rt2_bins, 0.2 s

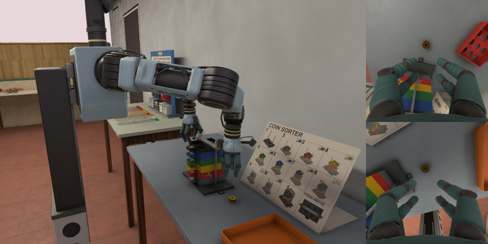R 462 -215 140, -4 3 -100, -40 -92 -1, 38, tips 19 -27 131, 19 27 131, -19 26 131, -19 -27 131. L 498 168 150, 2 -7 -100, 98 20 1, 38, tips 19 27 131, 19 -27 131, -19 -27 131, -19 27 131. Base. Camera -83 -973 567, 41 88 -25, 90 -43 -2

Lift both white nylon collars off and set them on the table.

0 128 131 162 131 133 74 169 128 128 128 128 128 128 128 128 128 128 128 128 127 123 164 120 127 115 169 128 128 128 128 128 128 128 128 128 128 128 128 128 128 128
